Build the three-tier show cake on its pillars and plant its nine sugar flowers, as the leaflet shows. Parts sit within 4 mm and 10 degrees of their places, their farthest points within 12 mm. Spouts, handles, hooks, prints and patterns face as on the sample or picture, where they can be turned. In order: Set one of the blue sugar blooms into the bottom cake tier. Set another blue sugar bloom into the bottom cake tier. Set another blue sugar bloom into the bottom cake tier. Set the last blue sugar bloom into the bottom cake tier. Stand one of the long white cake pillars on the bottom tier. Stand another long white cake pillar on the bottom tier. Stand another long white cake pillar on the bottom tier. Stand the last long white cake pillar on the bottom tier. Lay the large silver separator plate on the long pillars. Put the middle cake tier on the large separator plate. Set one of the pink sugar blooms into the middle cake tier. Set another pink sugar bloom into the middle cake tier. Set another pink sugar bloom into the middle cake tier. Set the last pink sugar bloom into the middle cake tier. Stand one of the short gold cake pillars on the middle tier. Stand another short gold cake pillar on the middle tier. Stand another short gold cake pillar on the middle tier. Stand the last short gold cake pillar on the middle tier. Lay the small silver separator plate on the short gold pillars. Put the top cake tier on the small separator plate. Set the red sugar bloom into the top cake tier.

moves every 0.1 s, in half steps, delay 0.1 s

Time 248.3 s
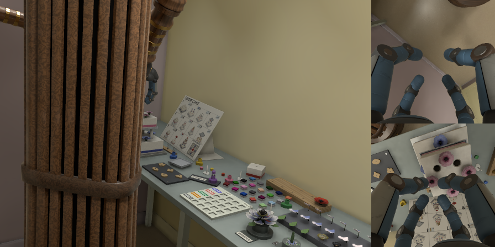C515 R458596746500600500544500590031t500475679i525500679m500525679r475500679e461541642 L352584690500600500557500418060t500540679i540500679m500460679r461500679e276487623

R503452497e498456507 L503452497e499458503
R503458497e498456507 L502456499e501460504
R501462497e497456505 L502460499e501462504
R501460497e497456505 L501460497e501460502
R501458497e499456504 L503460497e501460502
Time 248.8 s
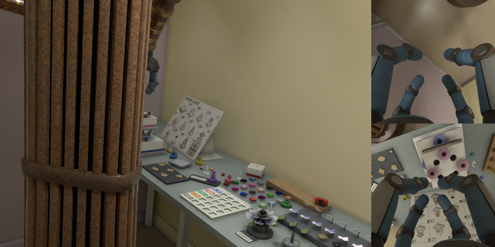C515 R458583746500600500544500590031t500475679i525500679m500525679r475500679e461529642 L352571690500600500557500418060t500540679i540500679m500460679r461500679e276475623

R503458497e499456504 L503458497e501460502
R503464495e499456504 L503464497e501462502
R503476495e499460504 L501474497e503470501
R501490497 Le503486501
hold
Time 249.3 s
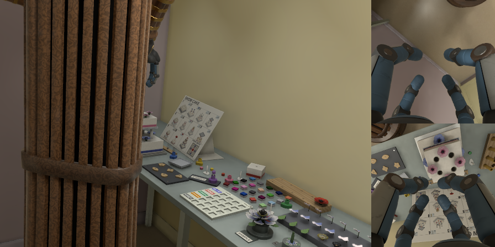C515 R458574745500600500544500590031t500475679i525500679m500525679r475500679e461519642 L352563690500600500557500418060t500540679i540500679m500460679r461500679e277465623

hold
hold
hold
hold
L503498495 B503502500
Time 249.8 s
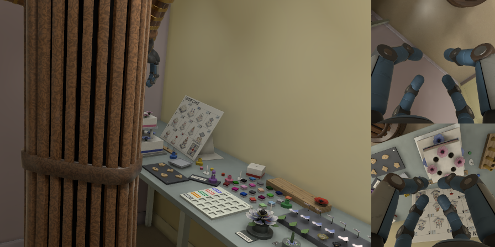C515 R458575746500600500544500590031t500475679i525500679m500525679r475500679e461518642 L352563690500600500557500418060t500540679i540500679m500460679r461500679e277465623

B509506500
B516510500
B522513500
B527517500
R501500502 B532520500
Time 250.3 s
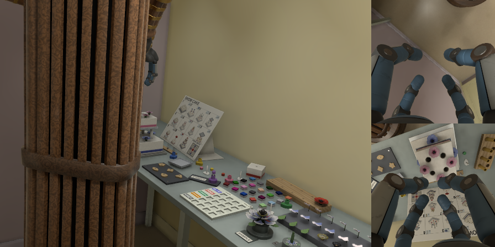C515 R455574754500600500544500590031t500475679i525500679m500525679r475500679e458518649 L349563698500600500557500418060t500540679i540500679m500460679r461500679e274465630

B537523500
B540525500
B543527500
B545529500
B547530500
